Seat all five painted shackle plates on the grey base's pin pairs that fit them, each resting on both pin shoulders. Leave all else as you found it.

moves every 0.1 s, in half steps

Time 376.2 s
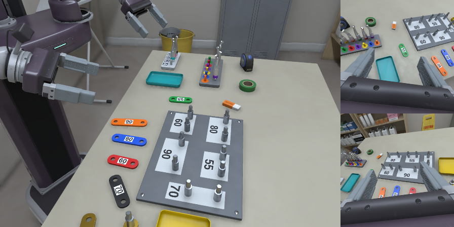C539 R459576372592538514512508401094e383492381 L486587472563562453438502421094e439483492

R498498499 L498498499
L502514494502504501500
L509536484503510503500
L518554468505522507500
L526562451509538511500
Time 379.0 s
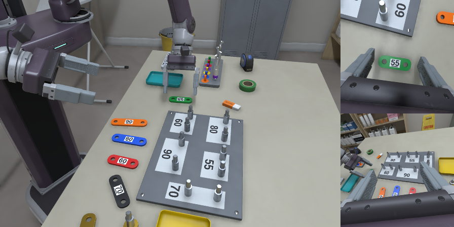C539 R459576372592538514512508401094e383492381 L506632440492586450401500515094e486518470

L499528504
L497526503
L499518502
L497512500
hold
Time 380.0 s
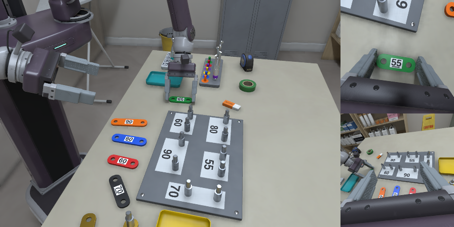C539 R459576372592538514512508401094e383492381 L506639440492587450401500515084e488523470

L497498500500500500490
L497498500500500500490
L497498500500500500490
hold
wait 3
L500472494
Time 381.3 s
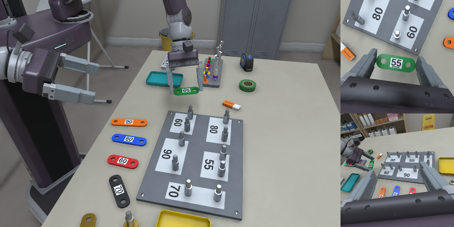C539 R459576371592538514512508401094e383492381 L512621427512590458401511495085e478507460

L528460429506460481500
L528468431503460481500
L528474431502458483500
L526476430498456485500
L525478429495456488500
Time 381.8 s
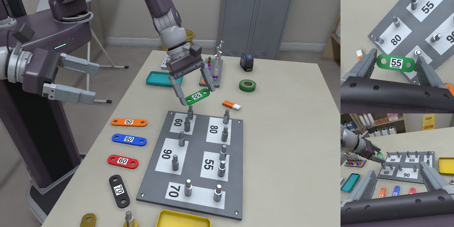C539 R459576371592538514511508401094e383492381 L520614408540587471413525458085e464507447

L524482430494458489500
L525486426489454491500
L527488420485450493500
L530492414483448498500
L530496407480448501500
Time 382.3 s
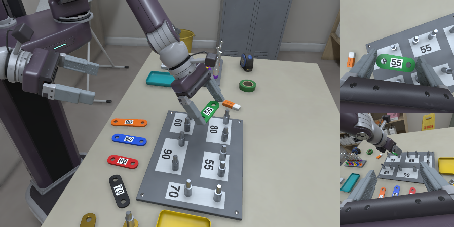C539 R459576371592538513511508401094e383492381 L528612387554583484442522421085e457519436

Re503500497 L530504404478450507500e518566436
L527510405475452510500
L525520413478460513500
L522526423483470514500
L515532447486482509500
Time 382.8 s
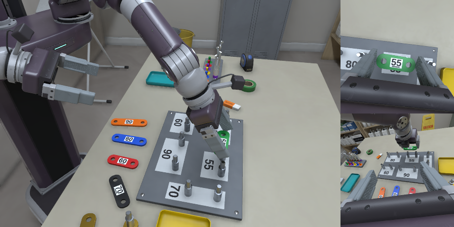C539 R459576371592538513511508401094e383492381 L534617364548587489475502403085e463538419

L509532471492492503500
L506518490
L503504500
hold
hold
hold
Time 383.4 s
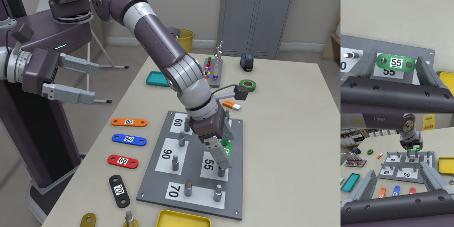C539 R459576371592538514512508401094e383492381 L535621361548587488477500403085e465546417

hold
hold
L502498501
hold
L500498503
hold
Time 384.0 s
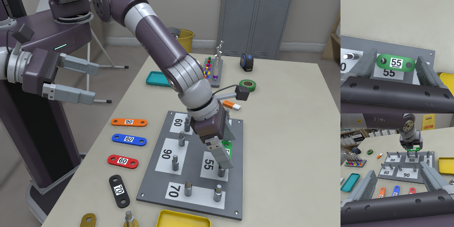C539 R459576371592538514512508401094e383492381 L536621361548587488477500403085e465546417

L497496503
L499500507501498498500
L500506516503498500500
L498508517503498500500
L499506510
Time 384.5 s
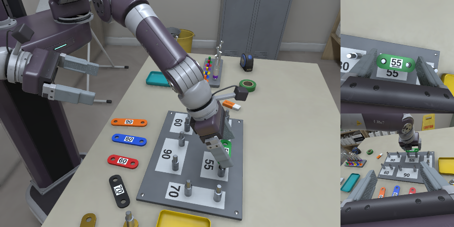C539 R459576371592538514512508401094e383492381 L536623364549587490478501402085e465546417

L499504504
L499506502
L499508502
L499512502
L499514502
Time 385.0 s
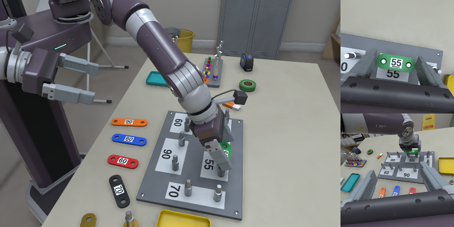C539 R459576371592538514512508401094e383492381 L536626364549587491478502402085e465548417

L499516502
L499514502
L499508502
L499502502
hold
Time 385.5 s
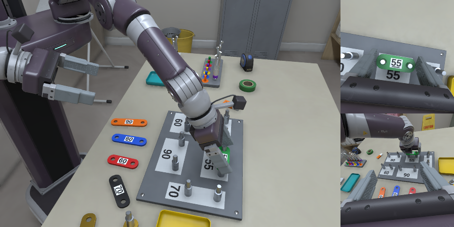C539 R459576371592538514512508401094e383492381 L536629364549587490478502402085e466551417

hold
hold
hold
L499498502500500500510
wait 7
L496498502
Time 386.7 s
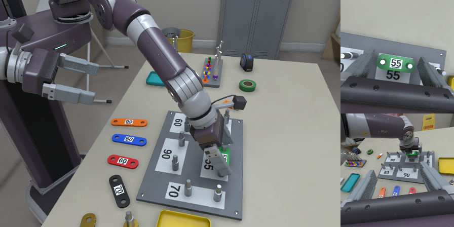C539 R459576371592538514512508401094e383492381 L536629364549587490478502402094e466551417

hold
hold
hold
R492498488500504500500 L480480504501498498500
R482498471500508500500 L458464506
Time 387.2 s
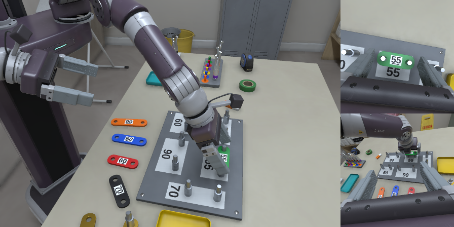C539 R458576369592538512510508401094e383492380 L533627364549587491479502402094e464549417

R473498458500512500500 L427462508503498497500
R470498450500516500500 L400470511504496495500
R469498444500518500500 L389480512504496495500e432454507
R469498444498518499500 L387490511503500497500e431468512
R471498445498520499500 L387498511501502498500
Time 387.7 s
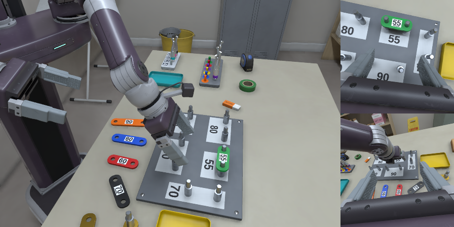C539 R450577355593537499495508400094e378492376 L507621366553584492479504402094e449534420

R472498444499520502500 L387504511500504500500
R469498444499520502500 L387510511497506503500
R469498444500520500500 L387516511498508506500
R469498444500520500500 L387526511498508509500
R471496445499518502500 L394534509499508510500
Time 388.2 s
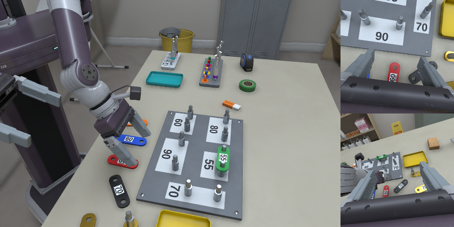C539 R441576339591538482478508403094e374492373 L477626368550586487473501404094e433529424

R477498456499514502500 L422540507
R484498470498510499500 L454538505500502506500
R492498485 L478526504
R497498497
hold
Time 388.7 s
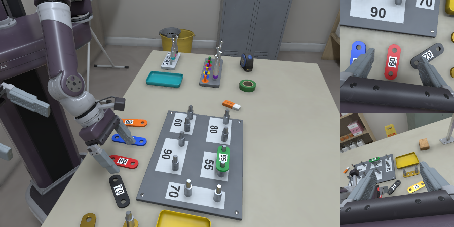C539 R438577333590537477472508404094e372492371 L468632368547587487472500404094e429533423

hold
hold
hold
R499496504 L502498501
R500496506
hold
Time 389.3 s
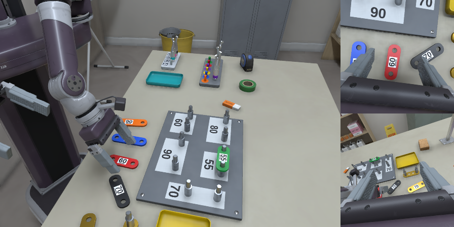C539 R438576334590537477472508404094e372492372 L468632368546588487472500404094e429532423

hold
hold
L499498502500500500460
L500498503500500500460
L500498503500500500466
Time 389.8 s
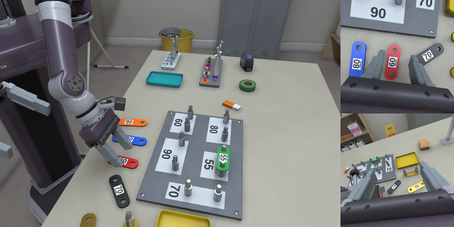C539 R438576334590537477472508404094e372492372 L468632369546588487472500404052e429532423

hold
hold
hold
L500506506
L498516511
L499524513
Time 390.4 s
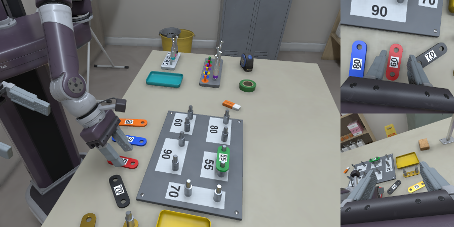C539 R438576334590537477472508404094e372492372 L468635370546588487472500404047e429533423

L501526508
L499520504
L499512502
L499506502
hold
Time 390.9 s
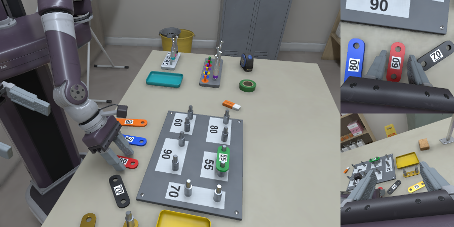C539 R438576334590537477472508404094e372492372 L468639370546588487472500404047e429537423

hold
hold
L500498503500500500460
L500498503500500500460
L500498503498500499460
L500498503498500499490
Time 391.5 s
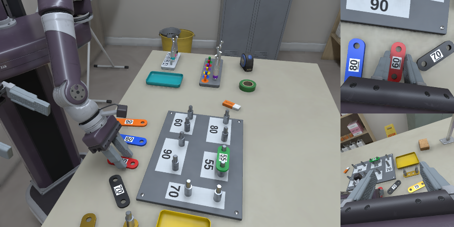C539 R438576334590537477472508404094e372492372 L468639370547587486472500404031e429537423

L499500502500500500490
L499500502500500500490
hold
hold
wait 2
L509472508500504500500
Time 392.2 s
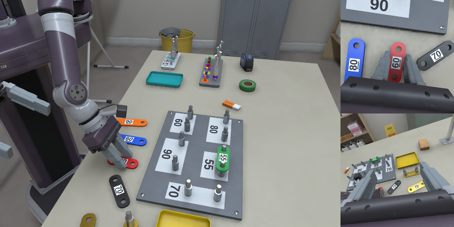C539 R438576334590537477472508404094e372492372 L468639370547587487471501404031e429537423

Re499500502 L522444517500512500500e513444519
L544432528500532500500
L561434543500550500500
L569446549500560500500
L569460549501562498500
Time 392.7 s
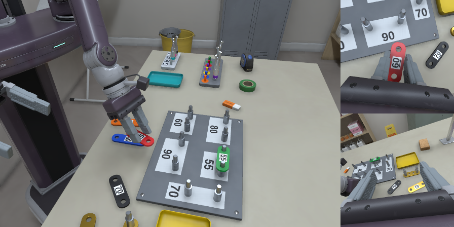C539 R438576334590537477472508404094e372492372 L482623380537588469436500423031e437520434

L566470547500564497500
L563474547498564499500
L560480547500562500500
L559484548501560498500
R499498502 L556488549501558498500e574494527
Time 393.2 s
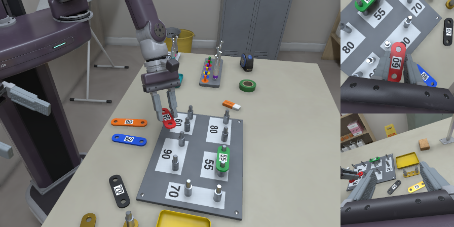C539 R439576334590537477472508404094e372492372 L498618392514587453404500472031e458510441

L554492547500556500500
L556498549500558500500
L556504551501556498500
L548514545501544498500
L535522533501528498500
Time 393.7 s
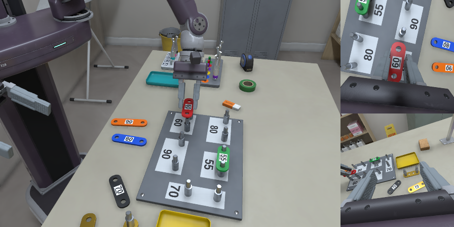C539 R439576334590537477472508404094e372492372 L512620404490587452402499519031e475515449

L517514517
L505502507500504497500
L497498500
L498498499500500500500
L498498499
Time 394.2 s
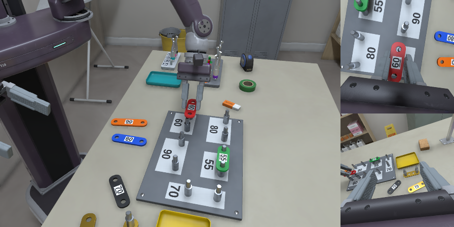C539 R438576334590537477472508404094e372492372 L513621406489588453403500523031e478518450

hold
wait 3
L496496502
hold
L497498500
hold
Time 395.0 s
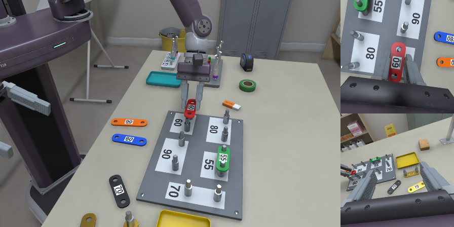C539 R439576334590537477472508404094e372492372 L513621406489588453403500522031e478518449

hold
L493504499497500503500
L489510501496500505500
L492510501
L497504500
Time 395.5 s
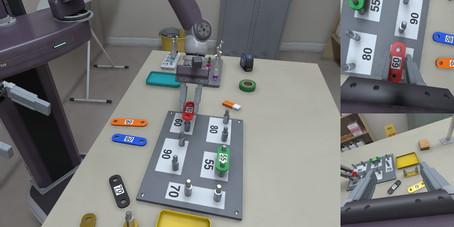C539 R439576334590537477472508404094e372492372 L512624405487586451403498522031e478520449

L499504502
L499508502
L499512502
L497514500
L497516500
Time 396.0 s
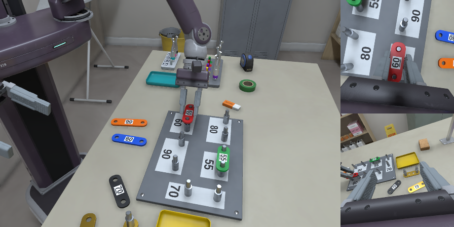C539 R439576334590537477472508404094e372492372 L512627406487587452403498522031e479522449

L497514500
L497510500
L498506499
hold
hold
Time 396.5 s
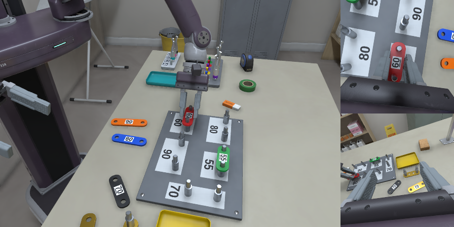C539 R438576334590537477472508404094e372492372 L512629406487586451403498522031e480524449

hold
L498500499500500500515
hold
hold
hold
hold
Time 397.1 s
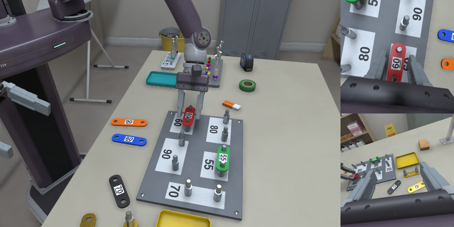C539 R438576334590537477472508404094e372492372 L512629405487586451403498522046e480525449

hold
hold
L490472499503504500500
L479446497507510498500
L463440494515526495500
L447450491525542490500
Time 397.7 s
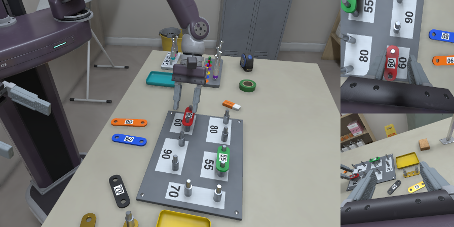C539 R439576334590537477472508404094e372492372 L508621405485589458405499531046e476516447

L443462490529550485500
L447474491530552484500
L450484491529552482500
L451488492526552480500
L453492493524550476500
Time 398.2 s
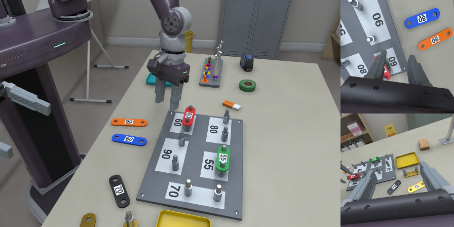C539 R439576334590537477472508404094e372492372 L494615402488599489429499571046e464506437

L455496490521550473500
L455500487518550473500
L455502487515550471500
L458506487512550471500
L460508489509548471500
